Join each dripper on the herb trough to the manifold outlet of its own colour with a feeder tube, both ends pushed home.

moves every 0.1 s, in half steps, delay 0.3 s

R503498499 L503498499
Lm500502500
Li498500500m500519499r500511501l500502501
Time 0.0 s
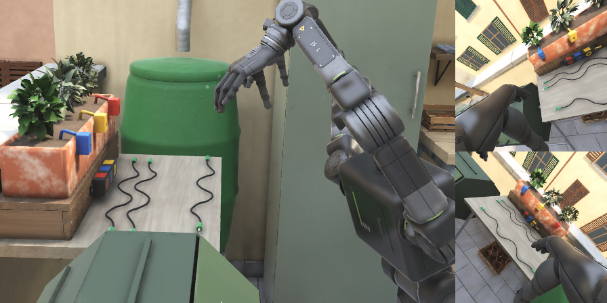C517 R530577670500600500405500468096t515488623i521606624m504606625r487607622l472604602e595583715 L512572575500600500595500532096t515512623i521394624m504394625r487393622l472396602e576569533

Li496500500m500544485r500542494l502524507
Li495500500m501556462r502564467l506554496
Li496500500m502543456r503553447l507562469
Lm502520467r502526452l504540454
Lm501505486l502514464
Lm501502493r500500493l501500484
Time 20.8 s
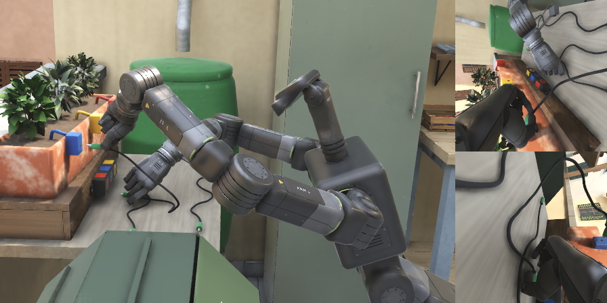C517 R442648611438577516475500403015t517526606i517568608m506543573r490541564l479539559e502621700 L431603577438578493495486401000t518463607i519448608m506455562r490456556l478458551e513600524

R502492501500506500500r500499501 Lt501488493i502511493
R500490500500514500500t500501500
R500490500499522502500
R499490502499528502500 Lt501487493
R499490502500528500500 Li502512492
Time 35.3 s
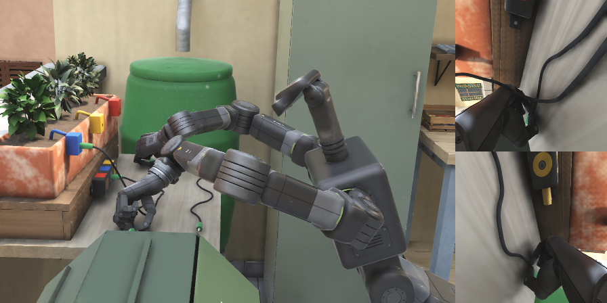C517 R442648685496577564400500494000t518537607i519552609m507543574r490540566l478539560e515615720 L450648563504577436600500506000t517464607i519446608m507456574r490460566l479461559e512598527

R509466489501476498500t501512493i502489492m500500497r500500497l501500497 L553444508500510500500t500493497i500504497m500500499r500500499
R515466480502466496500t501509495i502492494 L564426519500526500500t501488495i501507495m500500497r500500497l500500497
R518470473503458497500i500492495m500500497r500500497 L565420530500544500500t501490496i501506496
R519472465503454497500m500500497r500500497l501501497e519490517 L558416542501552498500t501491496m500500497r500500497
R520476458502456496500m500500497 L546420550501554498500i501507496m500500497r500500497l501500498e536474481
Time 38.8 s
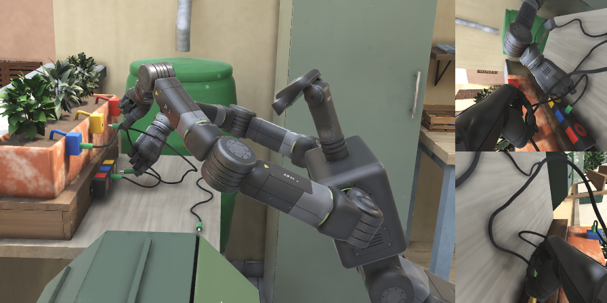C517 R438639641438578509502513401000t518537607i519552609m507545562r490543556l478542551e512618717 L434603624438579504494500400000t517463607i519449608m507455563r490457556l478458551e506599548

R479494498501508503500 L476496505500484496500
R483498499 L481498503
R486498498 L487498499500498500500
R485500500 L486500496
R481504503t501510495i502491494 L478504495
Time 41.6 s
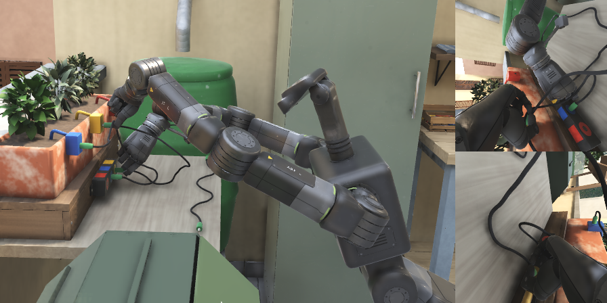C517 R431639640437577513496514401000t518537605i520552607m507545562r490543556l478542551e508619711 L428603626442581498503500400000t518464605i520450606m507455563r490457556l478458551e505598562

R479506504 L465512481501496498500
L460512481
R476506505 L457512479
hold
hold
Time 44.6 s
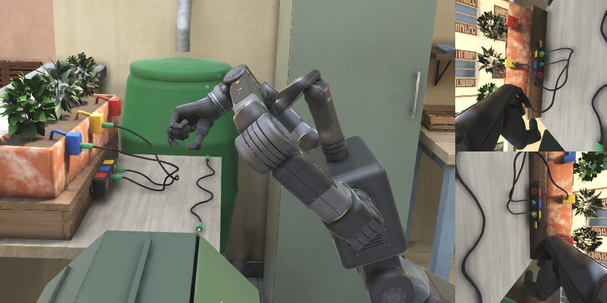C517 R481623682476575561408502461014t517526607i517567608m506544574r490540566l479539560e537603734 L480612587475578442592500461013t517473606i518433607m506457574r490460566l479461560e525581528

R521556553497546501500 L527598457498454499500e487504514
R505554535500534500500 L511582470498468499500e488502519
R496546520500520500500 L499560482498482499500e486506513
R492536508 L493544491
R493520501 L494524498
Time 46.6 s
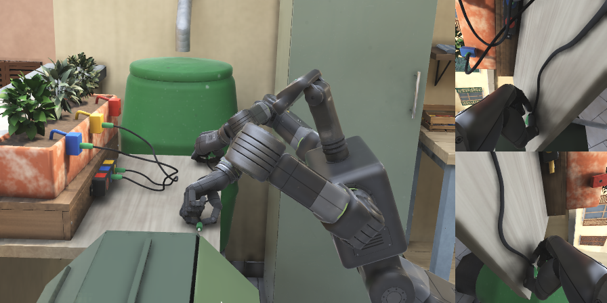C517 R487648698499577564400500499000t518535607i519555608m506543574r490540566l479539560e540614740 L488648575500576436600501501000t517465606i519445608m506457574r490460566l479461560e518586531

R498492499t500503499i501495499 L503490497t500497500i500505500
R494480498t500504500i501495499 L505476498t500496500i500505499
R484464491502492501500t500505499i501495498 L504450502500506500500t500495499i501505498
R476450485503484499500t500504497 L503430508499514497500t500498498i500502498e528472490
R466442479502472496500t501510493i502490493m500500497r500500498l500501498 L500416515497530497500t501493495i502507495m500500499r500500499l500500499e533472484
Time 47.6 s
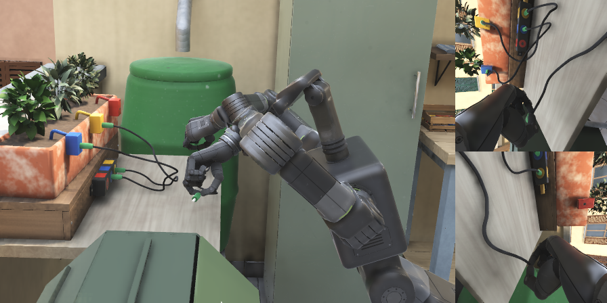C517 R475633692485576563404503473000t518537607i519552608m506544571r490540563l479539557e539609738 L487625580485575436596495472000t518463607i520448608m506457571r490460564l479461557e527579526

R446442459501456498500m500500497r500500497l500500498 L469454548495552491500t502486491i503513491m500500497r500500497e484514502
R448446463502456496500m500500497l500500498 L462468549494552493500t502484491i503514490m500500497r500500497l500500498e462534508
R450448465503454497500m500500497r500501497l500501498 L453484549494552493500t502483490i503516489m500500497l500500498
R452452469503454497500m500500497l500501498 L446496549494552493500m500500497r500499497
R460454472502454496500 L443512547494552493500t502483489l500499498
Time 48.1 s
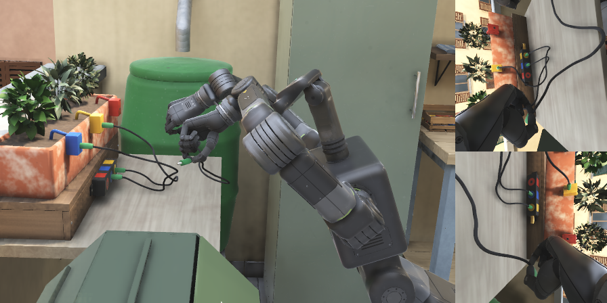C517 R458617680462576552425508434000t518537607i519552608m506544566r490540559l479540553e534605733 L477611594459574446569486429000t518462607i519448609m506457566r490460559l479461554e525582526

R465460476502456496500m500501498r499501498l500501498 L439524546494552493500i503516488m500499498
R465464481503454497500e480496481 L431540540494552493500r499499499
R466470483503454497500 L426554536494552493500l500499499
R468474488502456496500r500502499 L424568531494550493500m500499499r499499499
R471478492502456496500 L424576526496548494500r500498499
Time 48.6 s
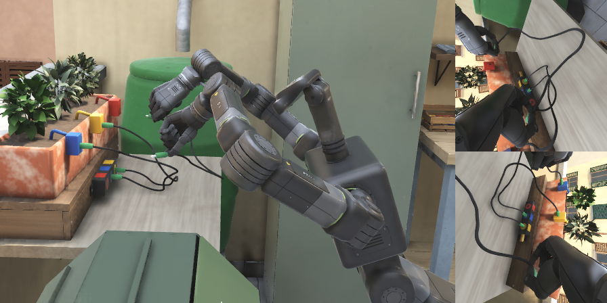C517 R447607674447577537455511412000t518537607i519552608m506544563r490541556l478542551e528603727 L461616606445574463533478408000t518462607i519448609m506456563r490459557l479460552e514593530

R476484496503460499500 L433572515497530497500l500499500e468558519
R479488498503468499500 L447562508e480538516
R483492499501480498500 L464546504
R484494497500488500500 L476532501
R490498498 L488518497
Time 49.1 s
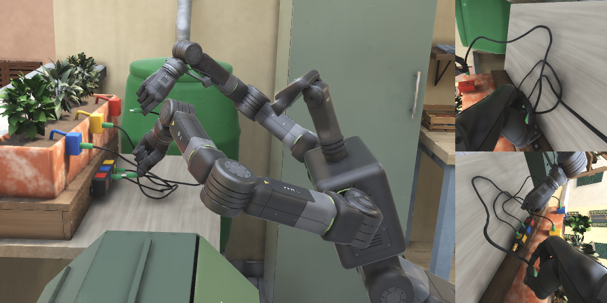C517 R439603672440578516491513401000t518537607i519552608m506545563r490543556l478542551e521603721 L441636613439576478502474404000t518462607i519448609m506455562r490457556l478458551e505607534

hold
hold
R503496499
hold
hold
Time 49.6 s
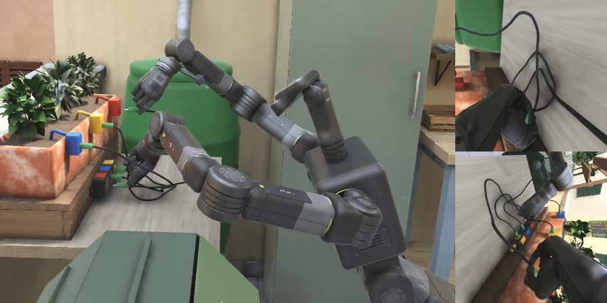C517 R437603672439578514495513401000t518537607i519552608m506545563r490543556l478542551e520603719 L439639613439576478502474403000t518462607i519448609m506455562r490457556l478458551e504610535

R490498498502498505500 L490496498501498507500
R479498498502496510500 L479494498501496513500
R479498498 L479496498500496511500
R483498499 L484498497
R487498499 L486498496
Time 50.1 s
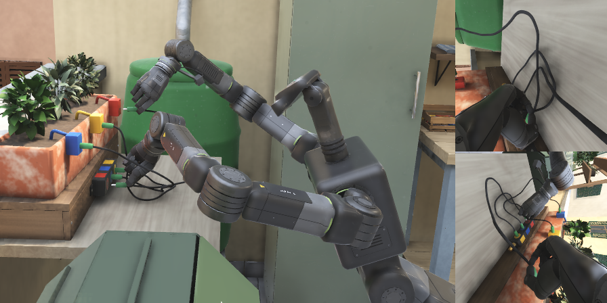C517 R433603672436575513496514401000t518537607i519552608m506545563r490543556l478542551e519604719 L436639613435573477505474403000t518462607i519448609m506455562r490457556l478458551e504610535

R487500499 L486500496
R480504500t502517490 L481502494
R475508502 L477504492
R477508503e490498487 L475504492499498502500
R475510502e490496487 L472504490
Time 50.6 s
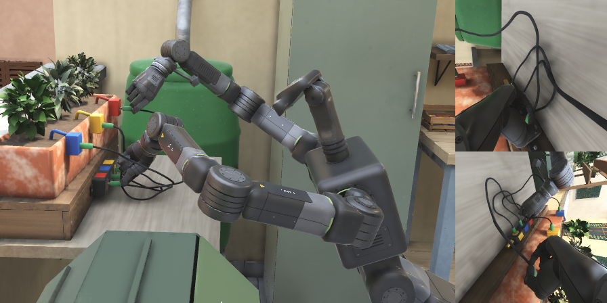C517 R431602672435575513496514401000t518537607i519552608m506545563r490543556l478542551e517604716 L433639613435572477505474404000t518462607i519448608m506455562r490457556l478458551e503611537

R471510501i503485490e489494485 L468504488
R471512503501502498500 L472508490
R475508502 L472506488500496500500
Li503515490
L472506488
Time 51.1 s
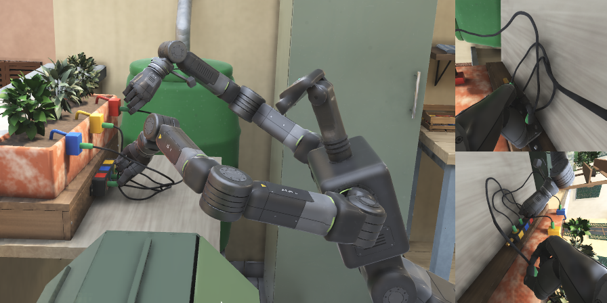C517 R429603672436575513496514401000t518537605i520552607m506545563r490543556l478542551e516603714 L432639613434572477505474404000t518463606i520448608m506455562r490457556l478458551e503612538

hold
hold
R489502500t501514493i502487492r500500501l500500501 L486500492500498500500t501485492i502512492m500500501
R502496496t500505498i500498497m500499505r500500503l500500503 L498496495500500500500t500494497i500502497m500501505r500502503l500500502
R506496496500500500500t499494500i498511500m500500506r500498507l500499505 L504496495t499506500i498489500m500501506r500501505l501503505
R510494498t499490501i498515501m500498508r500497508l501498505 L509494495t499511501i498485500m500502508r500502506l501503507e506490492
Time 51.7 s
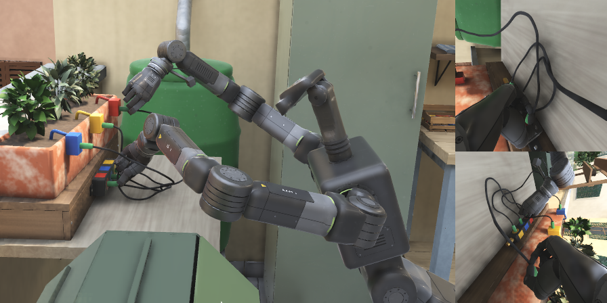C517 R429603672436575514496514401000t518537606i520552607m506545563r490543556l478542551e516603714 L432639613434572477506474404000t518463606i520448608m506455563r490457556l478458551e503612538

R512490498t499487502i498516501m500498505r500498506l500499503 L514484497t500513503i498484501m500500503r500501505l501502506
R517482496t498489503i499508501m500499504r500499504l500500503 L520472498t500508501i498487501m500502504r500501504
R519474495t499497500m500501503l500500502 L529456499t500502499i499497500m500500504r500500505
R522468494t500501500i500499500 L535440495t500499499i500501500r500500503l500500501
R529460493 L548418490i500503500m500498503
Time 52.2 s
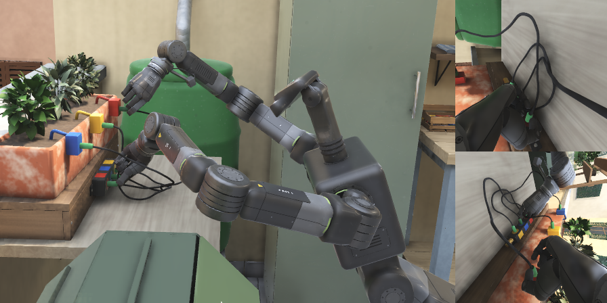C517 R431601672436575514496514401016t517525607i517568608m506542572r490540565l478541557e517602716 L434636613434572477506474404016t517474607i517430607m506457571r490460564l479461559e504610536

R536452492l500499501 L558400481e527448488
R543448492 L566390478i500501500
R547448492 L569390477
R548454494l501500501 L568392479
R548458494l501500501e518478503 L566396478e532450496
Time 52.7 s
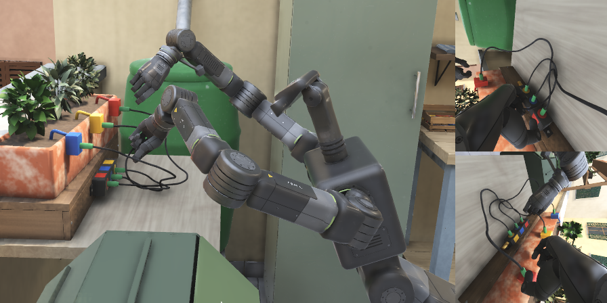C517 R439590670435575514496514401014t517526607i517567608m506544574r490540566l478539559e520598715 L448612609434571477506474404014t517473607i517433608m506456575r490460566l479461559e510598533

R544464495 L560410482e531454498
R539470495 L552424485
R529480497 L537448490m500500499
R518488499 L523464492
R510492498 L512480497
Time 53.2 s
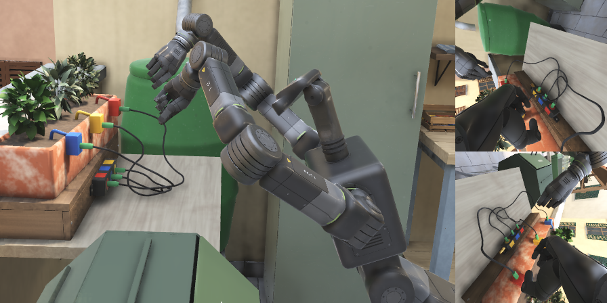C517 R451581669436575514496514401014t517527607i517567608m506544574r490540566l479539560e525592717 L463589605434572477506474404014t517473607i517433608m506456575r490460566l479461559e518586532

hold
L503498497
hold
hold
hold
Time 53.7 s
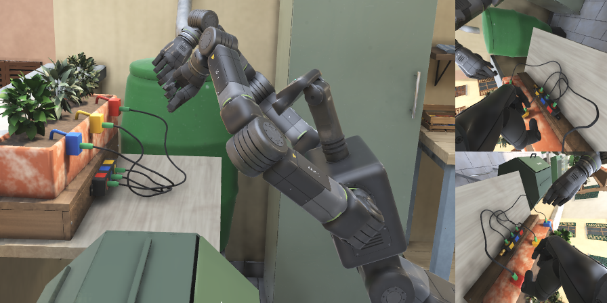C517 R452579669436575514496514401014t517527607i517567608m506544574r490540566l479539560e525592717 L466585605434572477506474404014t517473607i517433608m506456574r490460566l479461559e520584533

hold
hold
hold
hold
hold
hold
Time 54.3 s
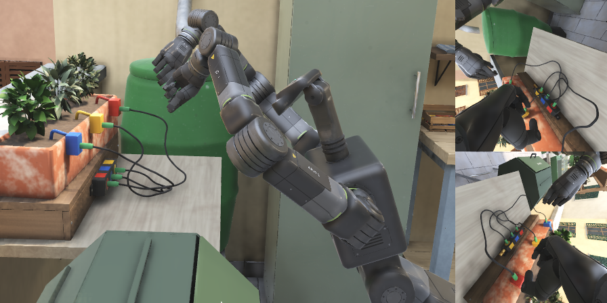C517 R452579669436575514496514401014t517527607i517567608m506544574r490540566l479539560e525592717 L465586604434572477506474404014t517473607i517433608m506456574r490460566l479461559e520584533

hold
hold
hold
hold
hold
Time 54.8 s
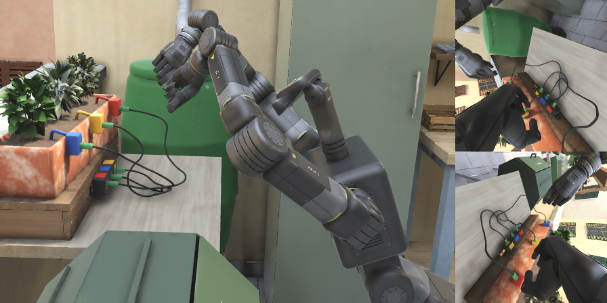C517 R452580669436575514496514401014t517527607i517567608m506544574r490540566l479539560e525592717 L465586604434572477506474404014t517473607i517433608m506456574r490460566l479461559e519584533

hold
hold
hold
hold
hold
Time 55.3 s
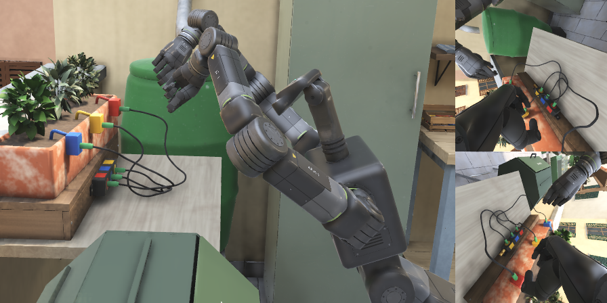C517 R452580669436575514496514401014t517527607i517567608m506544574r490540566l479539560e525592717 L465586604434572477506474404014t517473607i517433608m506456574r490460566l479461559e519584533

done
